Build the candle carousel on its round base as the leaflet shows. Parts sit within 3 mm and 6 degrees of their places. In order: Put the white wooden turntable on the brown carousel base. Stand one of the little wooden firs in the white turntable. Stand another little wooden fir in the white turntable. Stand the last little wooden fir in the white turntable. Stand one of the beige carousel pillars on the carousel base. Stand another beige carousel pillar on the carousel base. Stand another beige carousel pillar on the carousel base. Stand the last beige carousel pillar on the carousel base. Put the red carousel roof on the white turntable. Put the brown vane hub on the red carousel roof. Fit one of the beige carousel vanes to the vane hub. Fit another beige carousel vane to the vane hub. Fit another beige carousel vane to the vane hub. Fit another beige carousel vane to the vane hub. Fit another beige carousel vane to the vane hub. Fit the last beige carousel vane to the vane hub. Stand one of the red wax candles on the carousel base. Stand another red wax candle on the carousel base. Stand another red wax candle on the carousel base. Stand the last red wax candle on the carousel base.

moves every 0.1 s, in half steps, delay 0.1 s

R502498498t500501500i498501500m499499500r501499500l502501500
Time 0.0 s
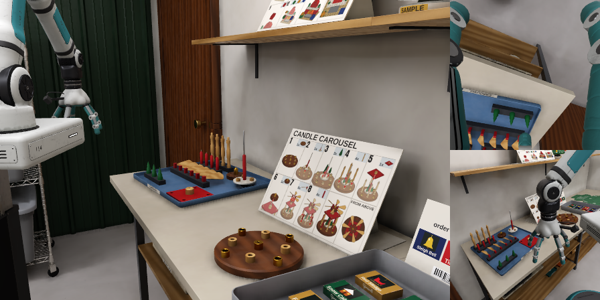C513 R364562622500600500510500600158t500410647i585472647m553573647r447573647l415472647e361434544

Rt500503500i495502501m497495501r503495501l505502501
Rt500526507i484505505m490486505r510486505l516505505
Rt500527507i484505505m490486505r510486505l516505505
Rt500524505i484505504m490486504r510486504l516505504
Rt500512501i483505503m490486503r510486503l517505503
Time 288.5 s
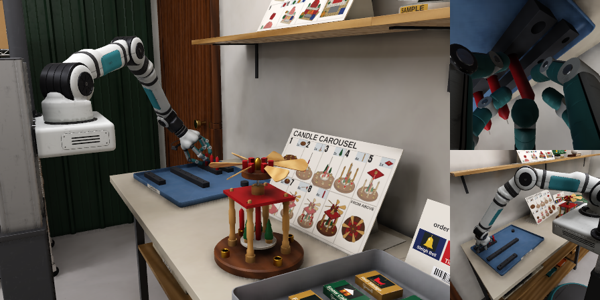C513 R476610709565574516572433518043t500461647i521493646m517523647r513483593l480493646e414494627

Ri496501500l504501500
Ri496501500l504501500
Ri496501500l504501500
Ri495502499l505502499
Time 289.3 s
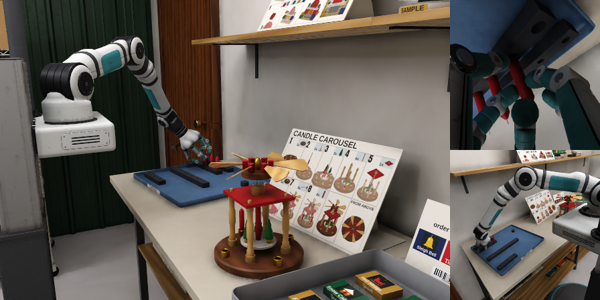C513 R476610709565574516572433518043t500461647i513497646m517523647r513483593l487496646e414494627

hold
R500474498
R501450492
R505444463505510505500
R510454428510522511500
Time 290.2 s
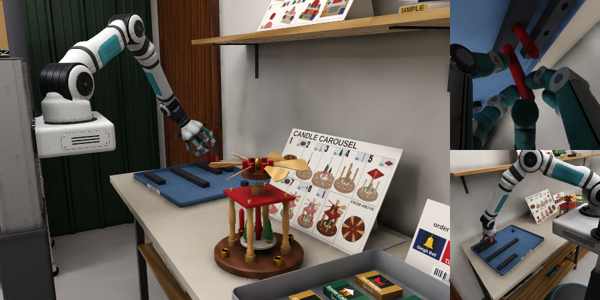C513 R480598685559580507581441492043t500461647i513497646m517523647r513483593l487497646e418471615

R522490376510544513500
R522490376510544511500
R522488376509544509500
R524488376507546509500
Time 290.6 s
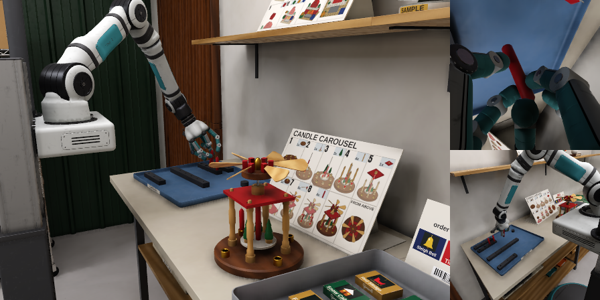C513 R485596658552585496578450461043t500461647i513497646m517523647r513483593l487497646e423461605

R524488376505546507500
R522488376505546505500
R522488376504546503500
R522490376503546504500
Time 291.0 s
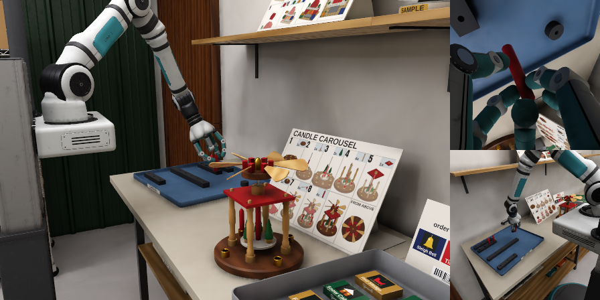C513 R490594631544588484562457434043t500461647i513497646m517523647r513483593l487497646e428454594

R524490378502544502500
R528492379500542500500
R532494379498542502500
R538494380496540503500
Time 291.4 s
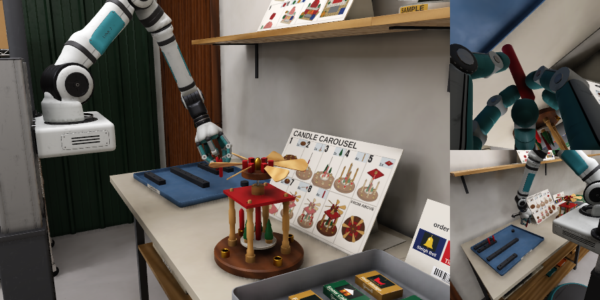C513 R496593604535589472537459417043t500461647i513497646m517523647r513483593l487497646e434451583

R545496383494536503500
R551500386492532503500
R556502388491530505500
R562504391489528506500
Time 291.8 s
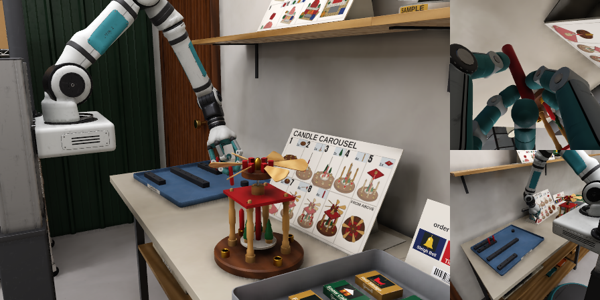C513 R506593578524589460515456411043t500461647i513497646m517523647r513483593l487497646e443453574

R566506392487526508500
R568508394487524508500
R571508396485522508500
R571508398485522508500
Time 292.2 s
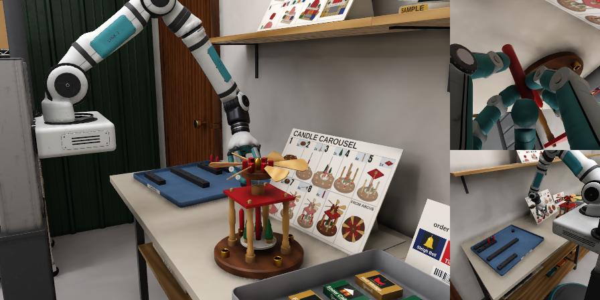C513 R520594554509586449501449414043t500461647i513497646m517523647r513483593l487497646e456463565

R571508398485520508500
R569508396483520506500
R565510396482520504500
R555510402484516504500
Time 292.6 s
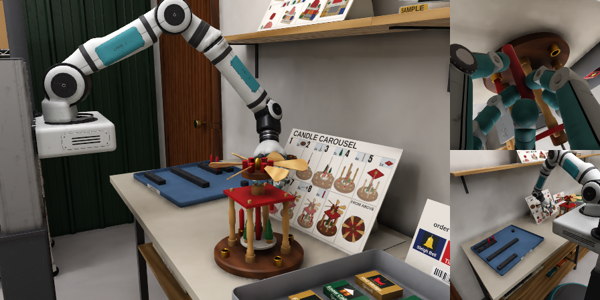C513 R535596531494579439491439422043t500461647i513497646m517523647r513483593l487497646e467478556

R535510413488510504500
R514512423494506501500
R499512434
R493508444498500498500
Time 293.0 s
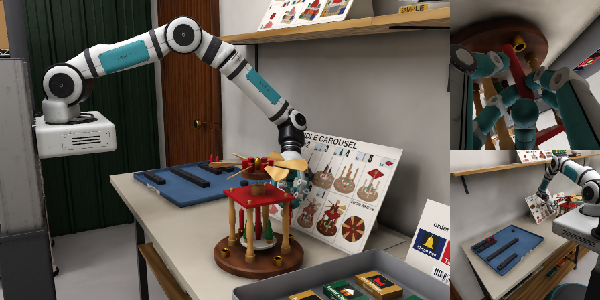C513 R541599512487575435486434426043t500461647i513497646m517523647r513483593l487497646e472486548

R492504469
hold
hold
hold
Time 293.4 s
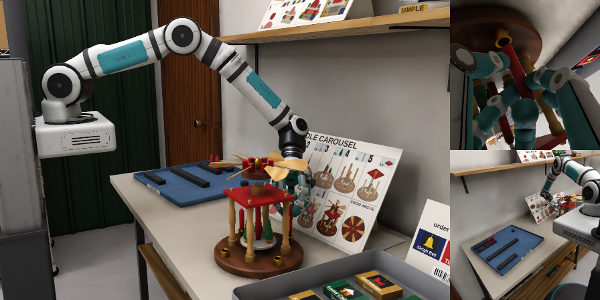C513 R541600506487574434486433427043t500461647i513497646m517523647r513483593l487497646e472487546

R498498500
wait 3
R496498503
hold
R498498500
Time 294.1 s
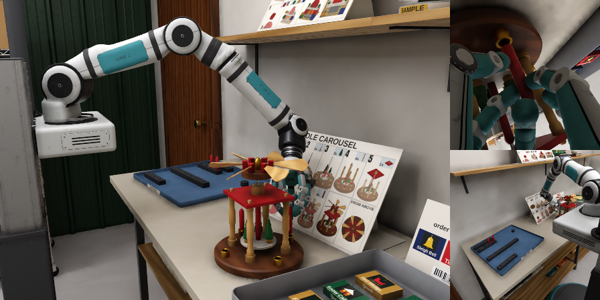C513 R540600507487574434486433427043t500461647i513497646m517523647r513483593l487497646e472486547

hold
R500500498
R500504500502500500500
R500506500
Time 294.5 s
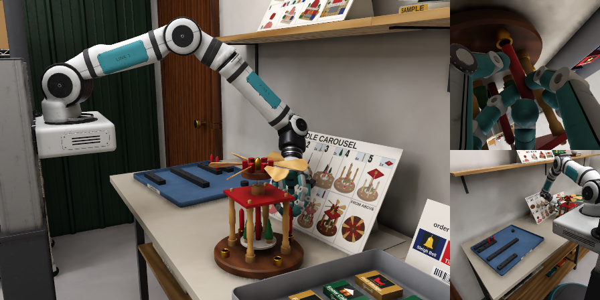C513 R541601507487575435486433427043t500461647i513497646m517523647r513483593l487497646e472487546

R498504498
R496504497
R495504495
R496504497
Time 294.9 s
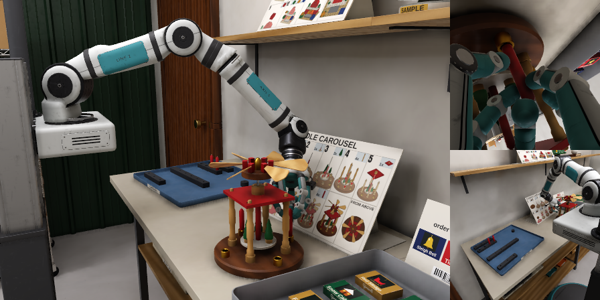C513 R541602506487575435486434427043t500461647i513497646m517523647r513483593l487497646e472488546

R496504499
R498508500
R500514502
R500518502
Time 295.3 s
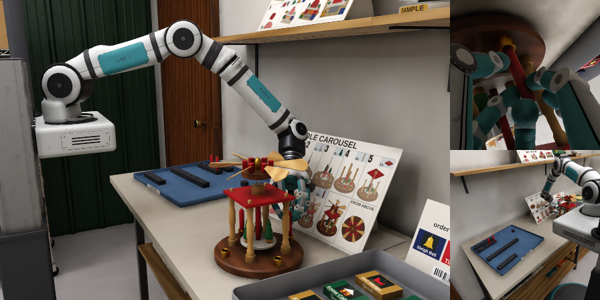C513 R541604506487575435486434427043t500461647i513498646m517523647r513483593l487498646e473489546

R498522502
R498518500
hold
hold
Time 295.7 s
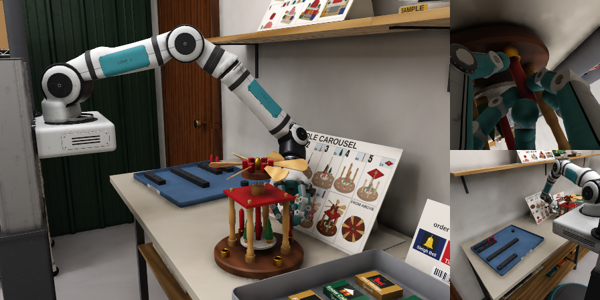C513 R541607507487575435486433427043t500461647i513499645m517523647r513483593l487499645e473492546

hold
Ri504499500l496499500
hold
hold
Ri504498500l496498500
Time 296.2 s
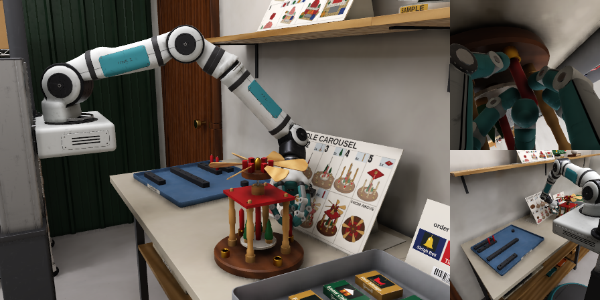C513 R541608506487575435486434427043t500461647i516498645m517523647r513483593l484499645e473492546

Ri503497500l497497500
Ri503496500l497496500
R498498500i505496501l495496501
Ri505497502
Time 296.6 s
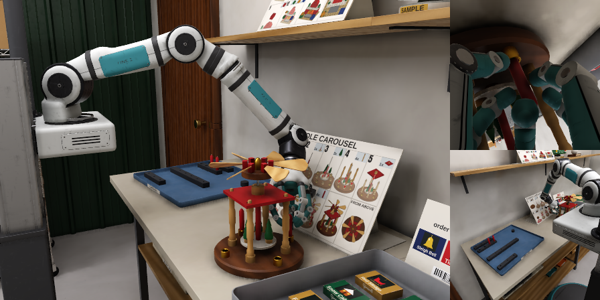C513 R541608506487575435486434427043t500461647i519495645m517523647r513483593l480495645e473492546

Rl496498501
Ri502499501
hold
hold
R499476504
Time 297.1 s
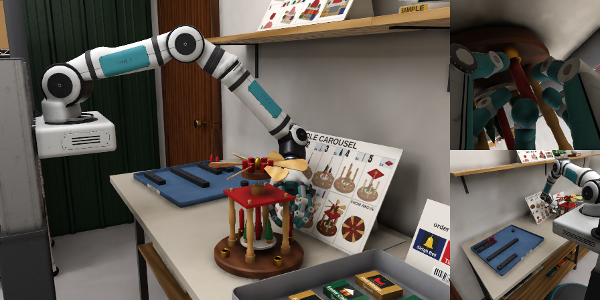C513 R541608507487575435486434427043t500461647i523493647m517523647r513483593l477493646e473492546

R500454514
R504452544502498500500
R500464575505494505500
R478478588513480518500
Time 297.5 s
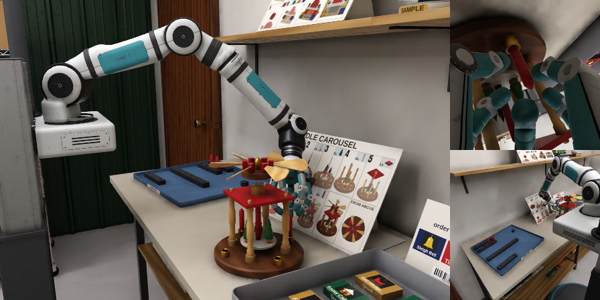C513 R541599516488576436489435425043t500461647i523493647m517523647r513483593l477493646e471486551

R449490584523464533500
R431496572530454540500
R426500564532450542500
R426500562534448540500
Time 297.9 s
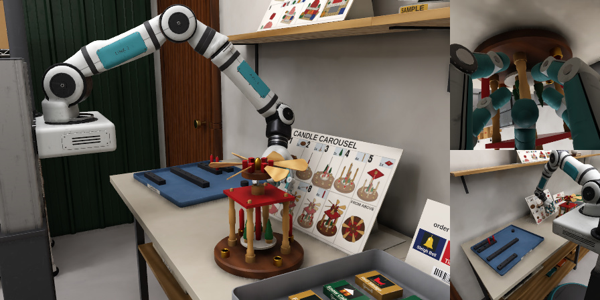C513 R528599533485583447531453417043t500461647i523493647m517523647r513483593l477493646e466475556

R428500566535446538500
R433500572535444536500
R440500579535444532500
R447498588536442529500
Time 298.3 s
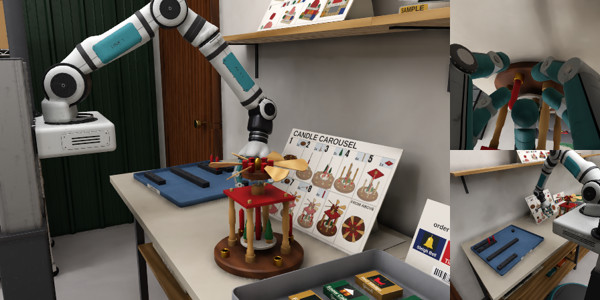C513 R514599550481590462572486432043t500461647i523493647m517523647r513483593l477493646e459466560

R453496597538442527500
R460496604538442525500
R466496609537440523500
R471496615539438521500
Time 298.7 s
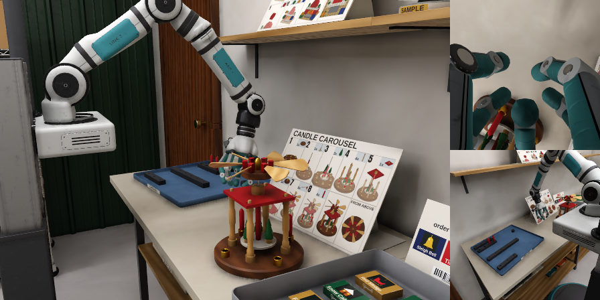C513 R505598573477595478594516471043t500461647i523493647m517523647r513483593l477493646e455463566

R473496617541440517500
R471496615542440514500
R471494615542438511500
R471494615542438509500
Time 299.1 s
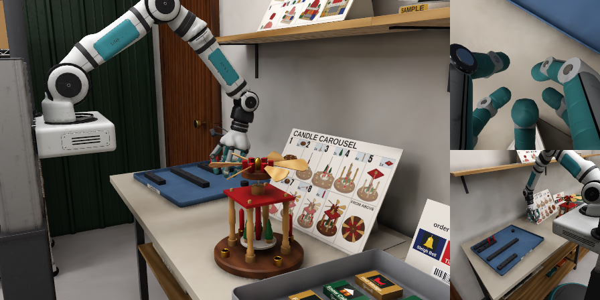C513 R499598599473596494593528522043t500461647i523493647m517523647r513483593l477493646e452463574

R471496617543440506500
R471496617545440502500
R473496615544440500500
R473496615544440498500
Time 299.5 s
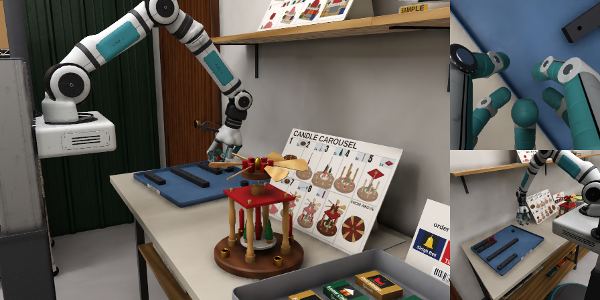C513 R493597626469594511571516568043t500461647i523493647m517523647r513483593l477493646e450465582

R475496612546440494500
R480496610547442492500
R486496605547442488500
R492498602548444485500
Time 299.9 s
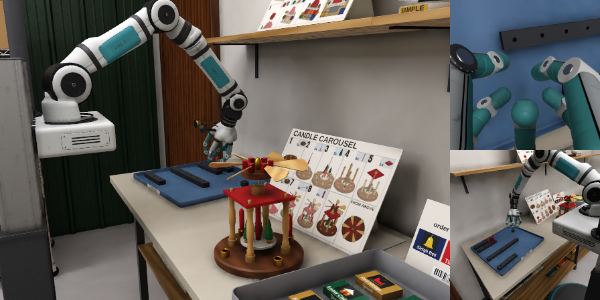C513 R488596651466590527534485593043t500461647i523493647m517523647r513483593l477493646e449470589

R497498597548444483500
R501498595548446479500
R504496592549448477500
R506498592549450473500
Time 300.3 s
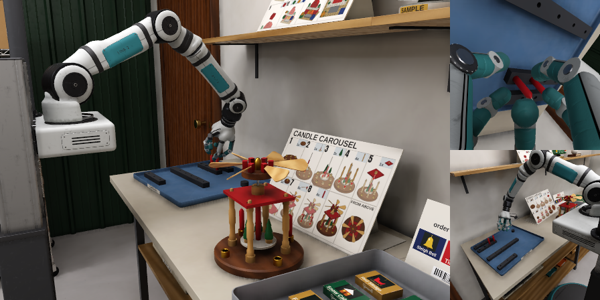C513 R487596673463582543491451587043t500461647i523493647m517523647r513483593l477493646e450478596

R508504588547452474500
R505526568537464477500
R504546544526476484500
R503534520515488492500
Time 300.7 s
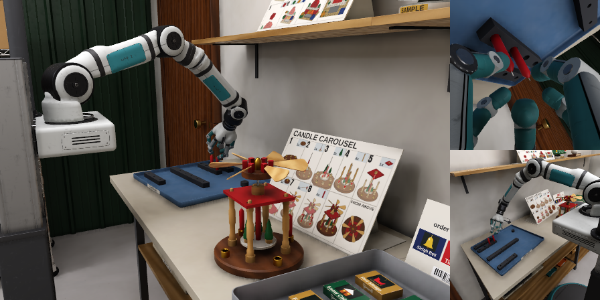C513 R489601689462575554460434564043t500461647i523493647m517523647r513483593l477493646e452491601

hold
hold
hold
hold
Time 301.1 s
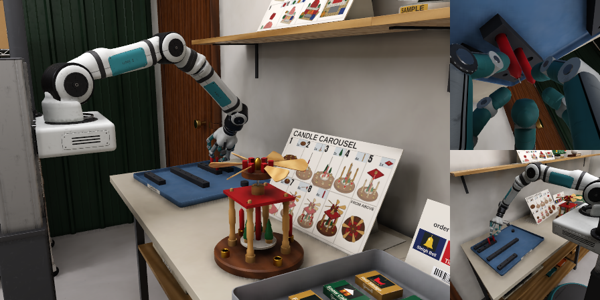C513 R489603689462574555458433561043t500461647i523493647m517523647r513483593l477493646e452492601

hold
R499498496
hold
hold
R499498496
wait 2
R500516498
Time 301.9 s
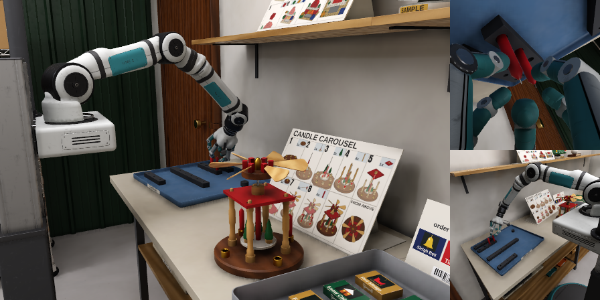C513 R489603689462574555458433561043t500461647i523493647m517523647r513483593l477493646e452492601

R500532498
R499534496
R499524496
R500512498
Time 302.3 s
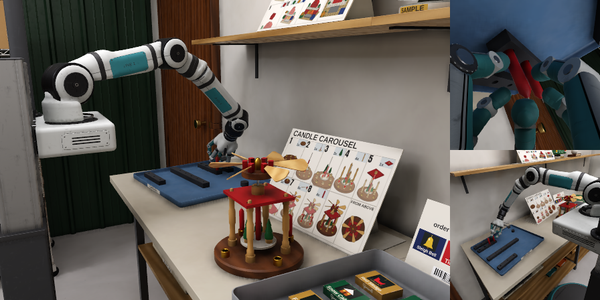C513 R489610689462574555458433562043t500461647i523493647m517523647r513483593l477493646e454498602

hold
hold
R497496496
hold
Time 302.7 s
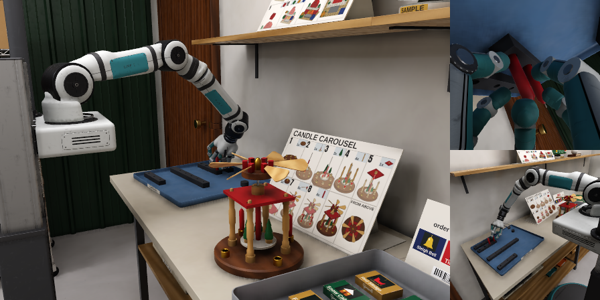C513 R489610689462574555458433562043t500461647i523493647m517523647r513483593l477493646e454498602

Ri496501500l504501500
hold
hold
Ri496501500l504501500
